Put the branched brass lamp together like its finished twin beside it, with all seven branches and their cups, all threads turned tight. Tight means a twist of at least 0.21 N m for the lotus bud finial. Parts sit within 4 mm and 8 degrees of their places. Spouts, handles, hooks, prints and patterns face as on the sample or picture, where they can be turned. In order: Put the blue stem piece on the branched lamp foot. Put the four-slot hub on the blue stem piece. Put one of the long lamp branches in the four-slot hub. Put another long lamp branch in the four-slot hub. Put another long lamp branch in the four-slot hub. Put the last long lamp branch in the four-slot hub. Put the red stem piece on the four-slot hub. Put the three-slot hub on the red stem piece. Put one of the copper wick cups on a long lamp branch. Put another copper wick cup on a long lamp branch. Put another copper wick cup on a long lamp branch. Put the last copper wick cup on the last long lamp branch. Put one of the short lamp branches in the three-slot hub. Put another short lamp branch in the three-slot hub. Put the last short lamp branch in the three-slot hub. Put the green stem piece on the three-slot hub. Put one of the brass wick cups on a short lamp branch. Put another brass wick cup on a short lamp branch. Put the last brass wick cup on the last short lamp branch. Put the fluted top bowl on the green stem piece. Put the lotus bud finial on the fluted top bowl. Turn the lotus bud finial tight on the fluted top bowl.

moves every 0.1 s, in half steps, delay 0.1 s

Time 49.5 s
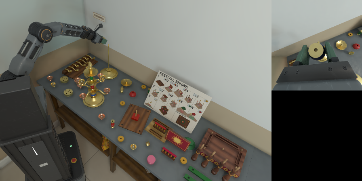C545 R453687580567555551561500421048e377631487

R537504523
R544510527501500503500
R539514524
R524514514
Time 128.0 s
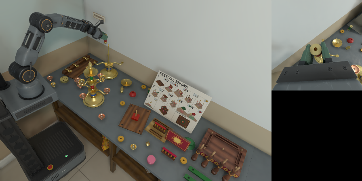C545 R458682584578555531537500407027e374624502

R519516506
R505516503
R502518501
R500524500
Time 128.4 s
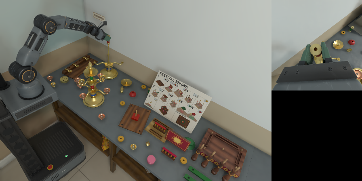C545 R462685585578554531537500407027e378628505

R500536500
R498556499
R498576499
R500588500
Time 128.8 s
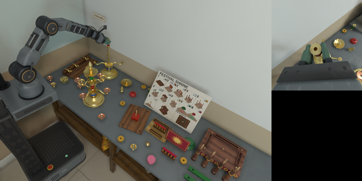C545 R462695585578554531537500407027e379630507

R500594500
R500596500
R500596500
R498594499
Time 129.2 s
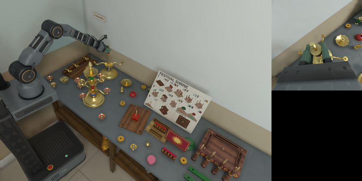C545 R462715585578554531537500407027e383639512

R498588499
R498574499
R500558500
R500538500
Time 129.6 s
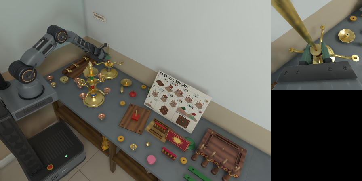C545 R462733585578554531537500407027e387649517

R500524500502500501514
R498510499
R498504499
hold
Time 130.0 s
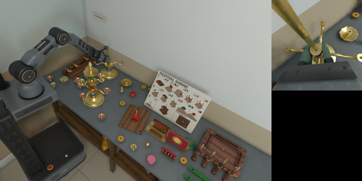C545 R462737586578554532537501407031e388653519

hold
hold
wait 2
R490484494
R478468490
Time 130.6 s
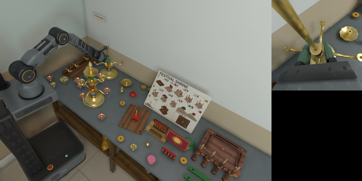C545 R462737585578554531537501407041e388653519

R470462488
R464470487
R446482481
R426492472499500502500
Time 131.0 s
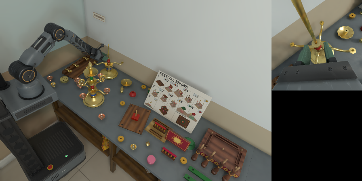C545 R455731582578554532537501407041e384645517

R412500465498502503500
R406504463
R401508463498502503500
R400512462498504503540
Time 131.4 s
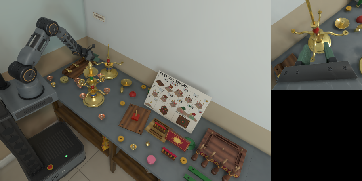C545 R439731576577556531536501407041e376636515

R401518460498504503540
R402524461498502503540
R404532462497502505540
R405536465497502505540
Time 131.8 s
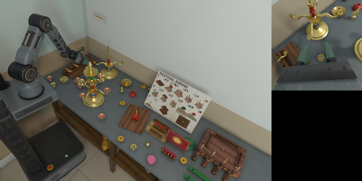C545 R415735567576558529534501406043e366631515

R405542465497502505536
R408548464499504506500
R412552465498506508500
R414554466498506508500
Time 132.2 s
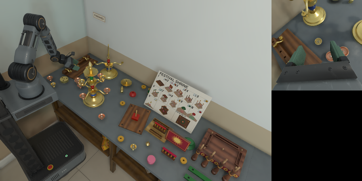C545 R395744559574562526532502405079e356633519

R413556467498506508500
R415558468497508510500
R421558474495508509500
R429554479496506507500
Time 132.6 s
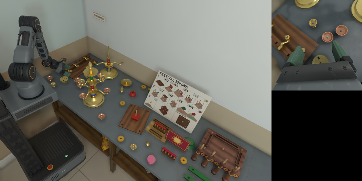C545 R377756552572567521527501404084e344639524

R448542487499504506500
R465526492
R484514496
R494506499499500502500
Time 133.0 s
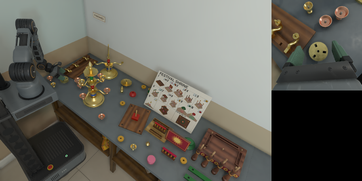C545 R367764549570569519525501403084e335646528

hold
hold
hold
R500512500
R499526502
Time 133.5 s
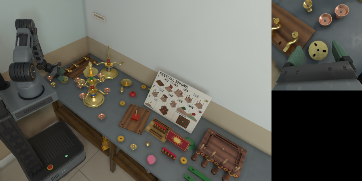C545 R367764549570569518525501403084e334646528

R499536502
R499538502
R500532500
R500522500
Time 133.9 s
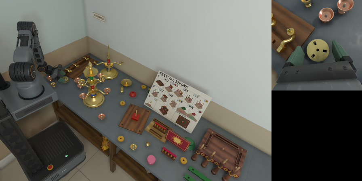C545 R366771550570569518525501403084e334653531

R500512500
hold
hold
R500500500500502500460
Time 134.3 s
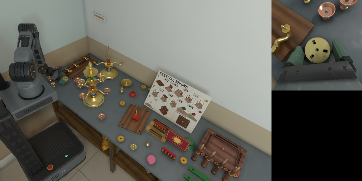C545 R366774550570569519525501403084e333656532

R500500500500502500460
R500500500500500500460
hold
hold
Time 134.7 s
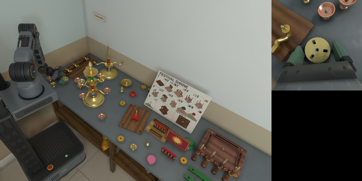C545 R366774550570569518524501403084e333656532

R500500500500500500460
R500500500500500500490
R500500500500500500490
R500500500500500500490
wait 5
R502482501500500500504
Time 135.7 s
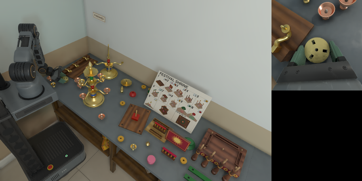C545 R366774550570569518524501403069e333656532

R506462501
R521442503500502500500
R537432507
R557424513500504500500
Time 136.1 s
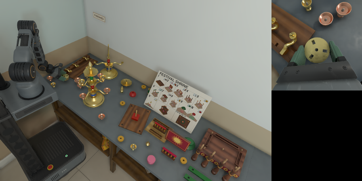C545 R369766550570570518523501403069e336649530

R568418517501506498500
R572416522
R573418525501504498500
R576420529501504498500
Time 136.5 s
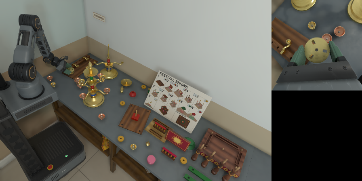C545 R384749554570569516521501402069e347635522

R575422533501504498500
R574424535501504498500
R575426538501504498500
R577426538500504500500
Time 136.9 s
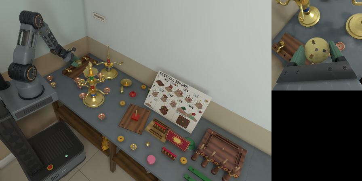C545 R400732561571569514517501402069e355626513

R577426538500504500500
R576426536
R577426534499502497500
R577424534499502497500
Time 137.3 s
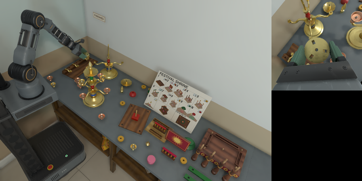C545 R416717569571569512515501401069e361623507

R577426534500502500500
R577426534500502500500
R577426534501502498500
R574430532501502498500
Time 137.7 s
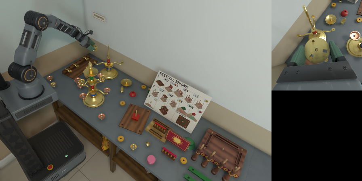C545 R433701577571569510513501401069e366623506

R567436528500502500500
R553452520
R533468514
R517482507
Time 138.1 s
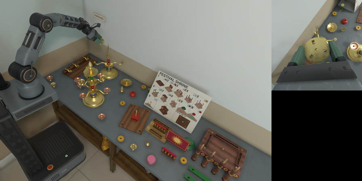C545 R445691582571570509512501401069e372627507

hold
hold
hold
hold
R521500503
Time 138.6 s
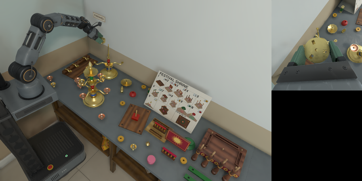C545 R447689583572569509512501401069e373628508

R545502505
R563504506501502498500
R563504506
R543508506
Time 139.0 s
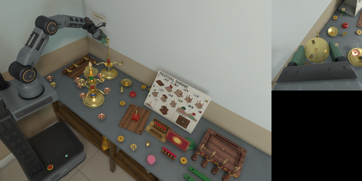C545 R457689584572569508511501401069e377632510

R521516503
R506518501
R503516499
R501526498
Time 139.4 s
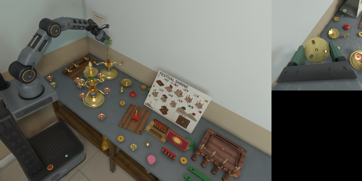C545 R461693585572569509511501401069e380636512

R498540499
R498562499
R500580500
R500594500
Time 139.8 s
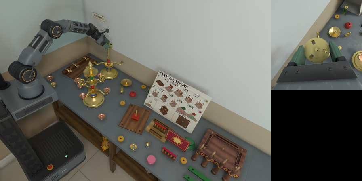C545 R461703584572569509511501401069e382639514

R498594499
R498580499
R499562502
R500540500
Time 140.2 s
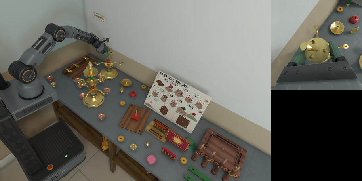C545 R461721585572569509511501401069e384647518

R498526499502500501514
R498512499
hold
hold
